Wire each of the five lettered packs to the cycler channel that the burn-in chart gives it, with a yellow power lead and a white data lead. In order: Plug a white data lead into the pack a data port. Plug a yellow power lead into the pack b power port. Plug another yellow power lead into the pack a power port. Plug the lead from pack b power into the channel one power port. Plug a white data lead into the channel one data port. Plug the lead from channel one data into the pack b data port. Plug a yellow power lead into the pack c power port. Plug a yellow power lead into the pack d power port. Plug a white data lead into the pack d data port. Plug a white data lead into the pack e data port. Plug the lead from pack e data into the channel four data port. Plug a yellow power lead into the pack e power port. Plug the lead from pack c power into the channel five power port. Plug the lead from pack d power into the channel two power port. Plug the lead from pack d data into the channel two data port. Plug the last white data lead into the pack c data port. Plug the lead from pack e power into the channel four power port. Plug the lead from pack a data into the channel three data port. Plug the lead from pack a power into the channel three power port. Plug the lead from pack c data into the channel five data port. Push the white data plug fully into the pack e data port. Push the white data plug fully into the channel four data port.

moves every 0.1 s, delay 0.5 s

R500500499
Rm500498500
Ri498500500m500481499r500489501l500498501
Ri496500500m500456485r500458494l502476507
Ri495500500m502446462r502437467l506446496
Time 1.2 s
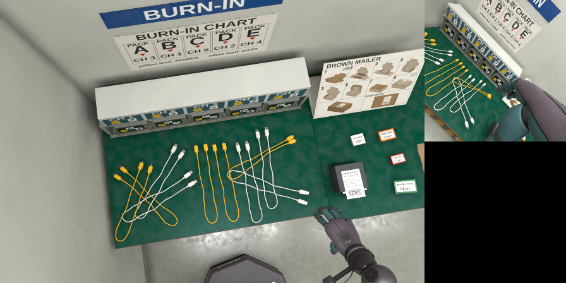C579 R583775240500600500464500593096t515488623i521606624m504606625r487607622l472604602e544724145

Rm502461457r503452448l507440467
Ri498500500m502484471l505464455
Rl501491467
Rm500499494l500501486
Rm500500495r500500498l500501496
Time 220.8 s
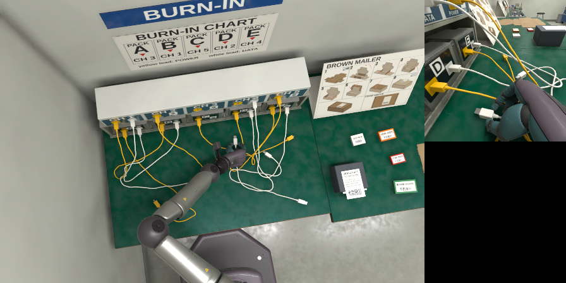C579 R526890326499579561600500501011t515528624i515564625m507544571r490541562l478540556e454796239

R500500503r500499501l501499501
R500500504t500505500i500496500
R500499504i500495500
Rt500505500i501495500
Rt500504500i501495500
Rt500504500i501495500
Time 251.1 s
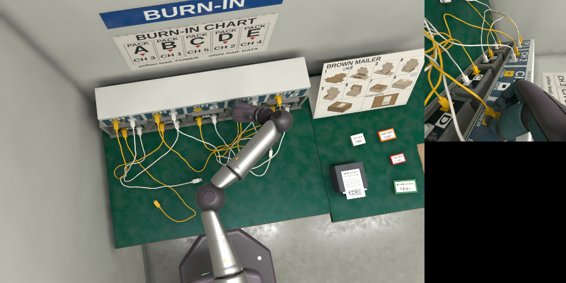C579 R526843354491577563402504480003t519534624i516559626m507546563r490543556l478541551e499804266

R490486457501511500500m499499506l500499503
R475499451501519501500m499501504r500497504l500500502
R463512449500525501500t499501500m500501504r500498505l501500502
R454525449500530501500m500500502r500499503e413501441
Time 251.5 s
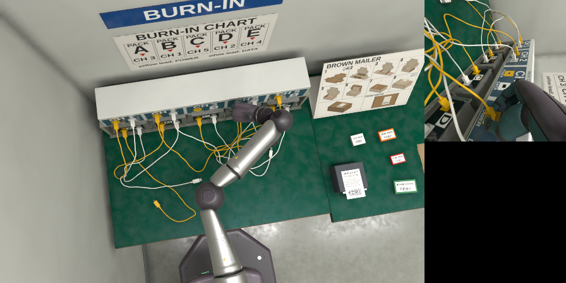C579 R527842353491577563402504480011t518528624i515564625m507545564r490542557l478541552e496803266

R452530451500533500500t499500500m500500502r500500502l501500502e415503427
R452531452500535500500l500500502e420507414
R454531453500536500500m500500502e430513404
R455530454501537500500e442514395
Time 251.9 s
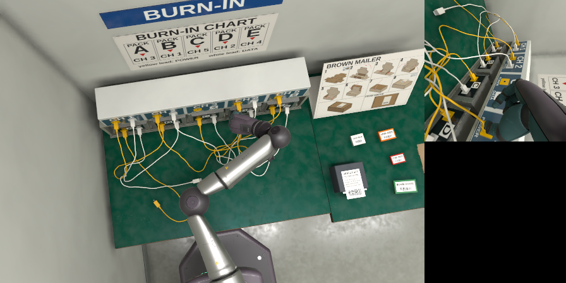C579 R522839338500576565400504496014t516526625i516567625m506544571r490540563l478539556e475804256

R456529456502538500500m500499501e456507392
R456529456502538500500e469495393
R456529456502537500500
R459526460502531499500
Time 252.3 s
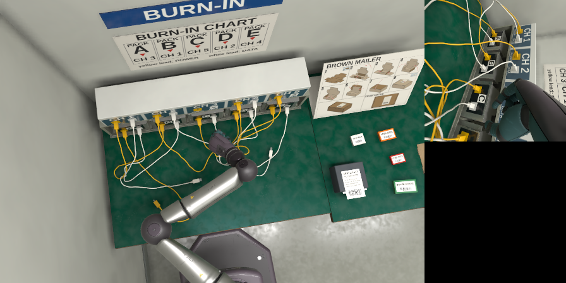C579 R506850321525576560406503535014t515527625i516567625m506544573r490540566l479539559e446806228

R464523466502525499500
R468522470501521499500
R467523471501519499500
R467525471501517500500
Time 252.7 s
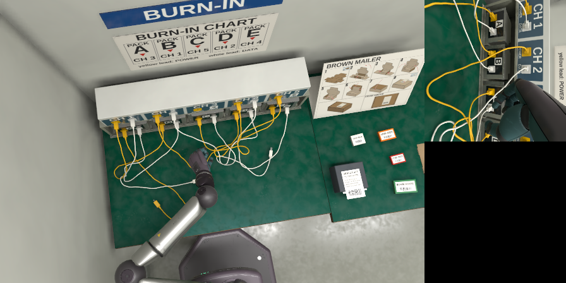C579 R491861305549576544432502573014t515527625i516567625m506543574r490540566l479539559e433805192

R477526478501513500500
R493526487500509500500e504498520
R503519496500505500500e499509512
hold
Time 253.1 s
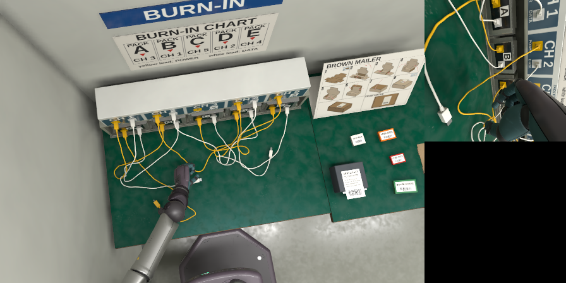C579 R480870292561575527459501591013t515527625i516567625m506543574r490540566l479539559e436779186

hold
R501500499
hold
hold
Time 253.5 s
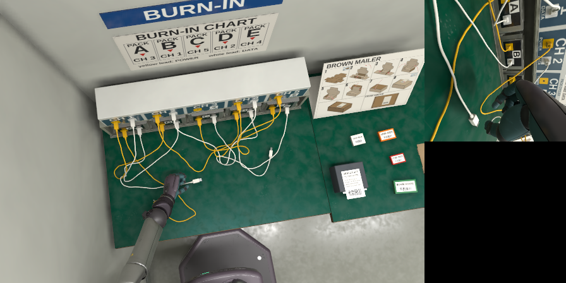C579 R473879285565574518473500596013t515527625i516567625m506543574r490540566l479539559e439772193

R506505501
R511511502
R516517503500501500500
R518519503t500505500i500495500
R516518503t500506500
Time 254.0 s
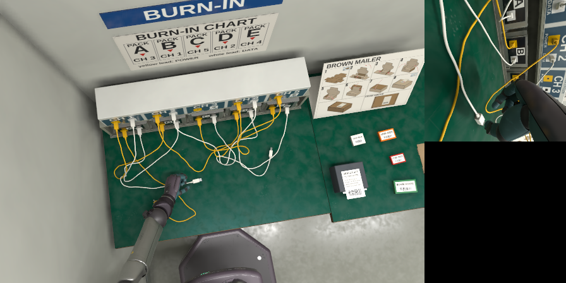C579 R473881285565574518474500597013t515527625i516567625m506543574r490540566l479539559e439773194

R513515502500500501500i500495500
R508508501t500505500i500495500
R505503500t500505500i500494500
Rt500502499i500497499
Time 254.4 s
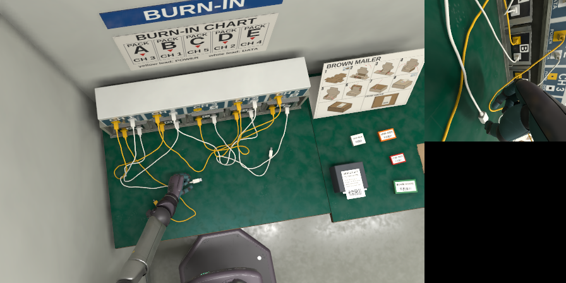C579 R478886286565574517475500597012t515528625i516566626m506543574r490540566l479539559e436780194

Rt501507497i501492497m500500499r500501499
Rt501513495i502487495m500500497r500500497l501501498
Rt502515495i503485495
Rm500500497r500500497l501500497
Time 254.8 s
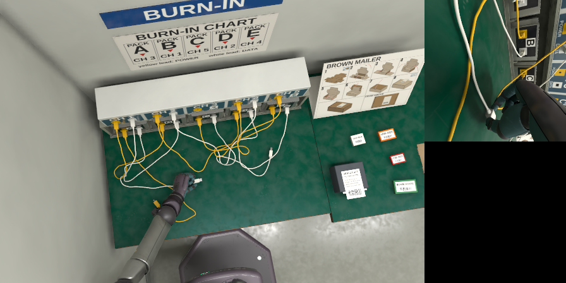C579 R481890286564575517475500597004t515533625i515561626m506543574r490540566l479539559e435788192

R501498499m500500497r500500497l500500498
R501490499m500500497r500500497l500500498
R501479499500499500500m500500497r500500497l500500498
R501463500500494500500
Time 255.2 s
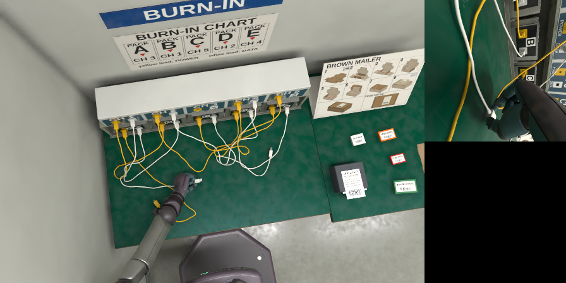C579 R481890286564575517475500597003t515534624i516560625m506543572r490540563l479540557e435788192

R503452499500487500500m500500497r500501497l500501498
R506446502500481500500e493538443
R508444507500475500500m500500497l500501498e493553453
R511447517500471500500m500501498r499501499e495557485
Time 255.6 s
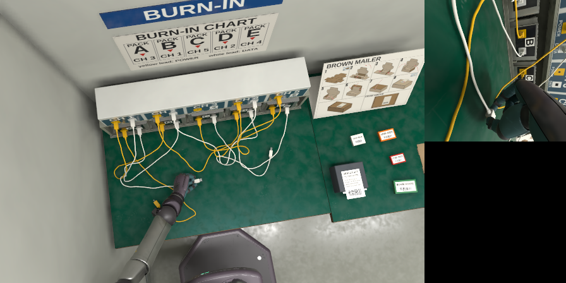C579 R481887286564575517475500597003t515534624i517560626m506544568r490540560l479540555e435785192

R515453529500466501500e498554527
R521462539500463501500e501545564
R526470546501461500500m500501499r500502499l500501499e509531592
R528474549501460500500e521515608
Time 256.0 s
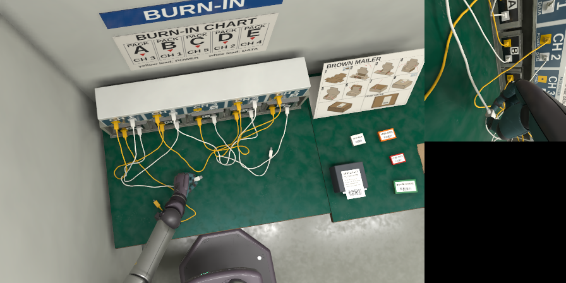C579 R483870288560575529456501590003t515534624i517560626m507544565r490541557l478541552e433793176

R530477551501460501500e534503614
R532477553500461501500
R534476556500461501500
R535476557500464501500
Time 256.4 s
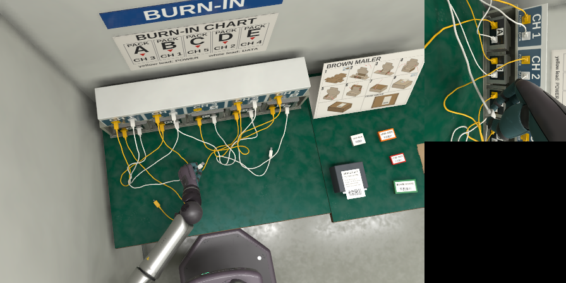C579 R487855301542575551422501563003t515534624i517560626m507545563r490542556l478541551e433809192

R532478555500469501500e571486578
R525484550500476501500e564492558
R514491541500484501500
R506497529
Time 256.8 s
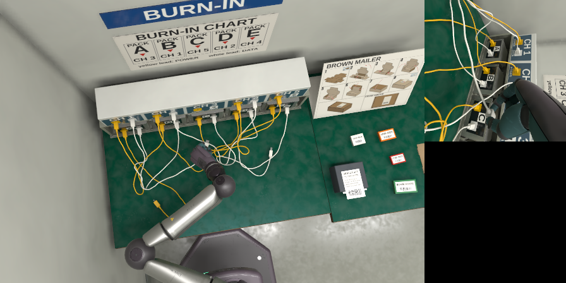C579 R496847320514574565402501519003t515534624i517560626m507545563r490543556l478542551e448809231

R502501515501497501500
hold
hold
Rt503514496
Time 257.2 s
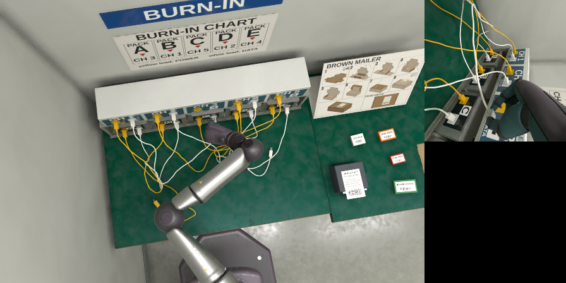C579 R504840338492575566401501487003t515534624i517560626m507545563r490543556l478542551e470805253

hold
hold
hold
hold
